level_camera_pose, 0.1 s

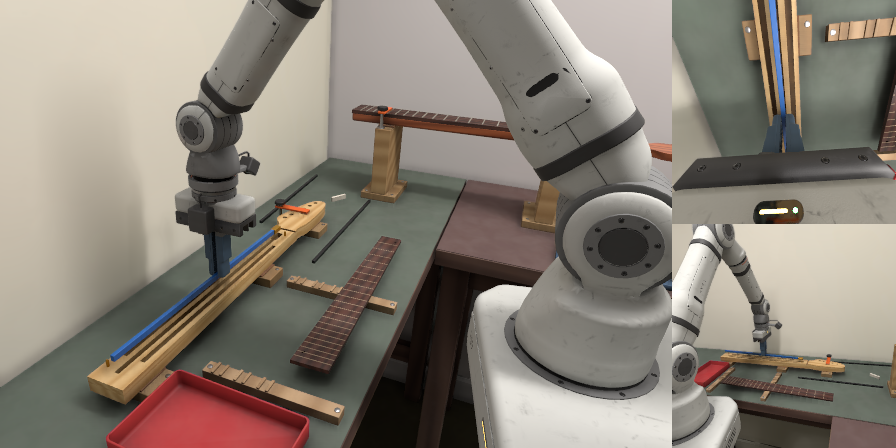R -168 389 644, 0 100 -2, 93 -1 -37, 5. Camera 1283, 2 43 90, 100 -4 0
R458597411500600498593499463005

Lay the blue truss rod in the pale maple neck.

R458598411499600498593500462000
